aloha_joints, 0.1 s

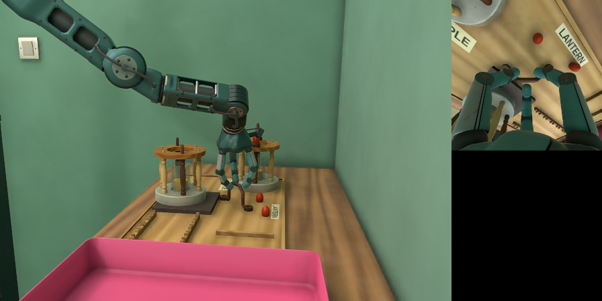R joints -31 45 36 44 -77 82, 503 348 73, 5 9 -99, 46 -89 -6, 29, tips 0 -23 152, 20 12 153, -20 11 153. Torso joints 762. Base. Camera 849 -670 387, -34 92 -21, 94 35 1
[-0.538, 0.777, 0.623, 0.774, -1.342, 1.437, 0.20, 0.000, -0.023, 0.152, 0.020, 0.012, 0.153, -0.020, 0.011, 0.153, 0.762, 0.000, 0.000, 0.000]

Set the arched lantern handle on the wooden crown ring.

[-0.538, 0.780, 0.618, 0.774, -1.340, 1.435, 0.18, 0.000, -0.020, 0.152, 0.017, 0.010, 0.153, -0.017, 0.009, 0.153, 0.762, 0.000, 0.000, 0.000]
